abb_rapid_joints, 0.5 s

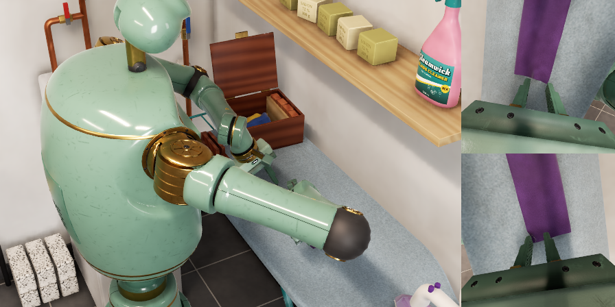R joints 84 51 -118 123 -156 54 -16, 400 -156 913, 35 30 -89, 92 6 39, 23. L joints 60 25 -89 124 68 -115 46, 373 39 945, 45 -8 -89, -89 -8 -44, 32. Torso joints 402. Base. Camera -268 -1173 2016, 33 75 -58, 91 -41 -1
T_ROB_R: MoveAbsJ [84.3,50.6,-117.9,123.4,-155.7,53.5,-16.4], vmax, fine, tool0;
T_ROB_R: g_MoveTo 23.1;
T_ROB_L: MoveAbsJ [59.9,24.6,-88.7,123.8,67.8,-115.1,46.3], vmax, fine, tool0;
T_ROB_L: g_MoveTo 31.9;
Set_torso [402.5];
Set_base [0.0,0.0,0.0];

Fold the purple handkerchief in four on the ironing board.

T_ROB_R: MoveAbsJ [87.5,51.8,-118.4,126.3,-148.9,55.1,-19.5], vmax, fine, tool0;
T_ROB_L: MoveAbsJ [64.8,18.3,-84.6,114.1,85.7,-122.0,58.8], vmax, fine, tool0;
T_ROB_L: g_MoveTo 38.8;
